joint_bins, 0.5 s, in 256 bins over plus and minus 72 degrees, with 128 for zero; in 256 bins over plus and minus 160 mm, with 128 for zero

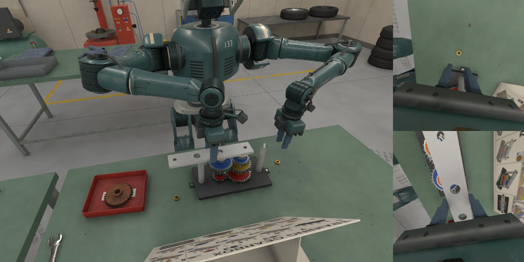R joints 104 30 -102 103 -79 82 -18, 435 -91 992, 0 -1 -100, 100 -1 0, 48. L joints 92 55 -102 121 86 -80 -26, 379 206 920, 0 -2 -100, 100 -4 0, 30. Torso joints 399. Base. Camera 873 -216 1443, -77 14 -62, 21 98 -3

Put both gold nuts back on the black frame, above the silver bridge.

128 107 132 136 128 125 158 87 115 127 121 123 113 140 168 69 128 128 128 128
